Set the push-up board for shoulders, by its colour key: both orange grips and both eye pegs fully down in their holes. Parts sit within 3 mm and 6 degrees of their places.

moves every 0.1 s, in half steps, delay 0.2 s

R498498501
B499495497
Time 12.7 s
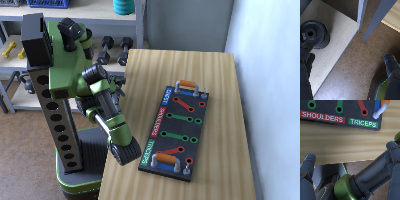C546 R463769504538591485493487401126t500425646i512574647m488574647e472777444 L429925688542586530541511410126t500575645i512426647m488426647e396876602

L498500501 B498482489
R497500499 B496466481
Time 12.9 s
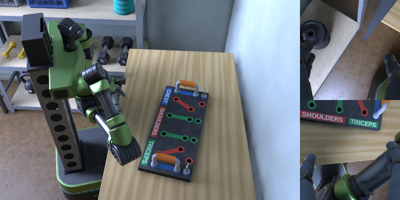C546 R463769503538591485493486401126t500425646i512574647m488574647e472778443 L429926688542586530541511409126t500575645i512426647m488426647e396876601

B494456475
B494457476
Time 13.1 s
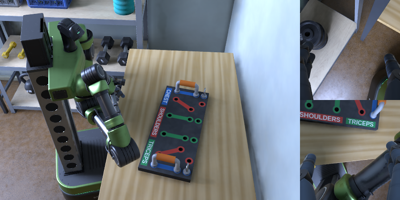C546 R462769496538591483490486402126t500425646i512574647m488574647e469777435 L433926681543586528538511408126t500575645i512426647m488426647e397876595

B496469482
L499504504 B499486492
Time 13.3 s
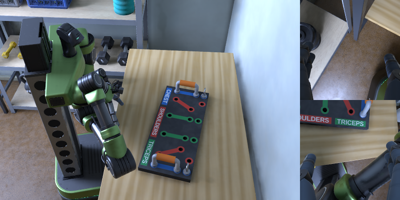C546 R460770482537591483486487402126t500425646i512574647m488574647e465778422 L438925669544586527535512407126t500575645i512426647m488426647e399876585

hold
hold
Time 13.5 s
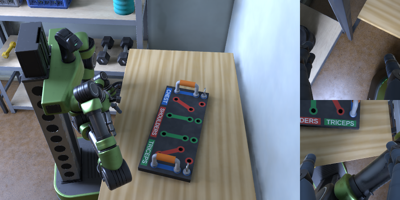C546 R459770476537591483485487402126t500425646i512574647m488574647e464777417 L440925664544586527534512407126t500575645i512426647m488426647e400876581

hold
hold
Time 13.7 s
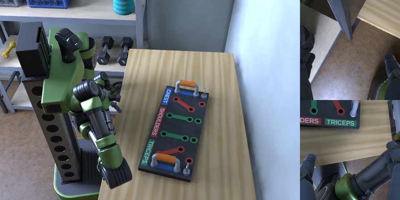C546 R459769479537591482485486402126t500425646i512574647m488574647e464777418 L440926666544586526534511407126t500575645i512426647m488426647e400876582

hold
hold
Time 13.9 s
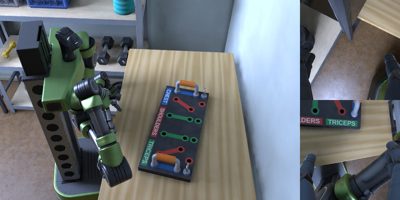C546 R459769478537591482485487402126t500425646i512574647m488574647e464778418 L440926665544586526534511407126t500575645i512426647m488426647e400876582

hold
hold
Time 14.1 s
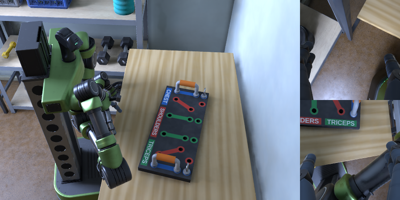C546 R459770478537591482485487402126t500425646i512574647m488574647e464778418 L440925665544586526534511407126t500575645i512426647m488426647e400876581

hold
hold
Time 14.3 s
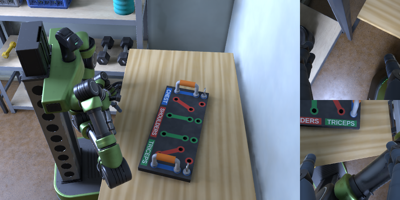C546 R459769478537591482485487402126t500425646i512574647m488574647e464777418 L440925665544586526534511407126t500575645i512426647m488426647e400876581

R499496503 L498498501
R499490503e500492500 L498492501e500492500
R499480503e500480500 L500482500e500480500
R496468501e497468499 L500468500e500466500
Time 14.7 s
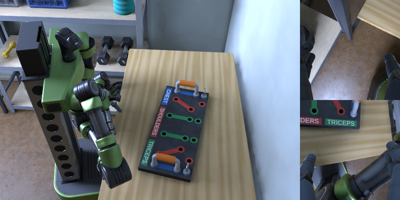C546 R459769478537591482485487402126t500425646i512574647m488574647e464777418 L440925665544586526534511407126t500575645i512426647m488426647e400876581

R496456501e499456498 L500456500e500454500
R496444501e500446500 L499446503e500448500
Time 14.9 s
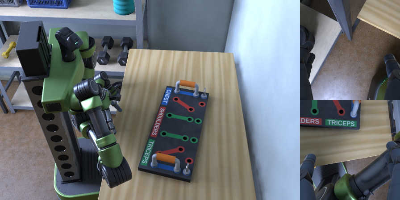C546 R459768478537591482485487402126t500425646i512574647m488574647e464775418 L440924665544586526534511407126t500575645i512426647m488426647e400874581

R499434503e501436502 L499436503e500444500
R499430503e501432502 L499432503e501444502
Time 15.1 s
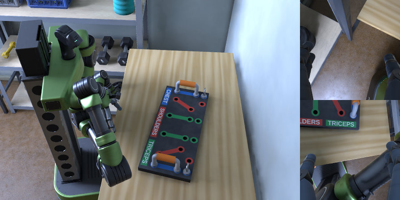C546 R459764478537591482485487402126t500425646i512574647m488574647e464771418 L440920665544586526534511407126t500575645i512426647m488426647e400870581

R499434503e500436500 L498436501e500444500
R499440503e500440500 L500440500e500444500
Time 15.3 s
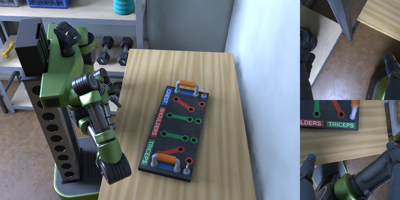C546 R459759478537591482485487402126t500425646i512574647m488574647e464765418 L440915665544586526534511407126t500575645i512426647m488426647e400865581

R498442501e500444500 L500444500e500444500
R496444501e500446500 L500446500e500444500
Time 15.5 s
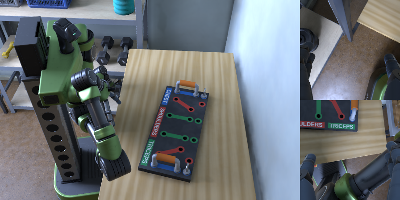C546 R459753478537591482485487402126t500425646i512574647m488574647e464760418 L440909665544586526534511407126t500575645i512426647m488426647e400860581

R496444501e500444500 L498446501e500444500
R497442503e500444500 L498444501e500444500
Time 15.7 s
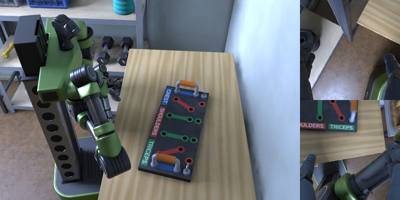C546 R459749478537591482485487402126t500425646i512574647m488574647e464756418 L440905665544586526534511407126t500575645i512426647m488426647e400856581

R499444503e500444500 L499444503e500444500
R499442503e500444500 L499444503e500444500
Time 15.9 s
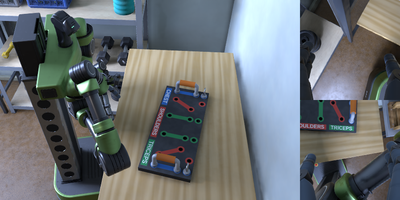C546 R459744478537591482485487402126t500425646i512574647m488574647e464751418 L440900665544586526534511407126t500575645i512426647m488426647e400851581

R499444503e500446500 L501446502e500444500
R497442503e500444500 L500444500e500444500
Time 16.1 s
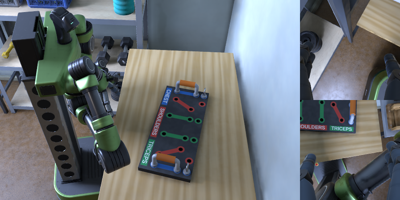C546 R459740478537591482485487402126t500425646i512574647m488574647e464747418 L440896665544586526534511407126t500575645i512426647m488426647e400847581

R497442503e500444500 L498444501e500444500
R496444501e500446500 L498446501e500444500
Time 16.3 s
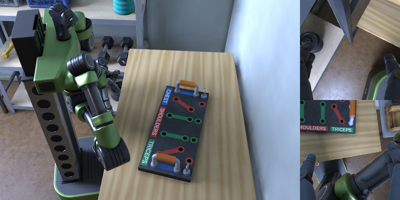C546 R459735478537591482485487402126t500425646i512574647m488574647e464742418 L440891665544586526534511407126t500575645i512426647m488426647e400842581

R498442501e500444500 L498444501e500444500
R498444501e500446500 L498444501e500444500
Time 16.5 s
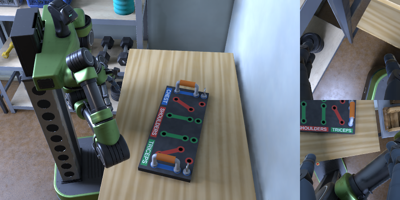C546 R459730478537591482485487402126t500425646i512574647m488574647e464737418 L440887665544586526534511407126t500575645i512426647m488426647e400838581

R499442503e500444500 L498444501e500444500
R497444503e500444500 L498444501e500444500
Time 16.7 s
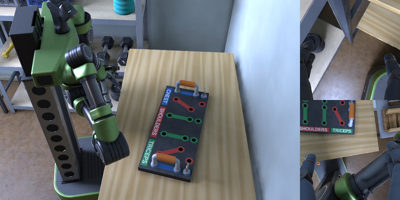C546 R459726478537591482485487402126t500425646i512574647m488574647e464733418 L440882665544586526534511407126t500575645i512426647m488426647e400833581

R497444503e500444500 L501446502e500444500
R497444503e500444500 L501446502e500444500
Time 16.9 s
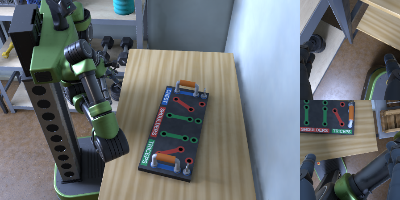C546 R459721478537591482485487402126t500425646i512574647m488574647e464728418 L440877665544586526534511407126t500575645i512426647m488426647e400829581

R497446503e500446500 L499446503e500444500
R499450503e500452500 L498452501e500444500
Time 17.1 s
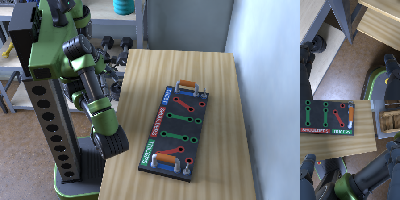C546 R459717478537591482485487402126t500425646i512574647m488574647e464724418 L440873665544586526534511407126t500575645i512426647m488426647e400824581

R498460501e499460498 L498460501e500448500
R498472501 L498474501e500462500
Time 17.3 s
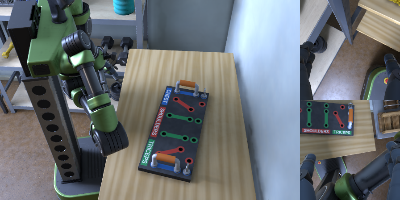C546 R459713478537591482485487402126t500425646i512574647m488574647e464720418 L440869665544586526534511407126t500575645i512426647m488426647e400820581

hold
hold
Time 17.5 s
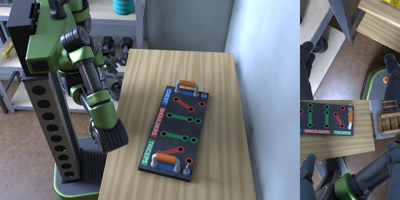C546 R459709478537591482485487402126t500425646i512574647m488574647e464717418 L440865665544586526534511407126t500575645i512426647m488426647e400816581

R497496503
hold
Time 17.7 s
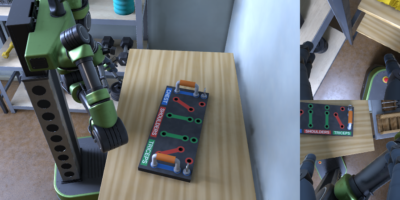C546 R459709478537591482485487402126t500425646i512574647m488574647e464717418 L440865665544586526534511407126t500575645i512426647m488426647e400815581

hold
hold
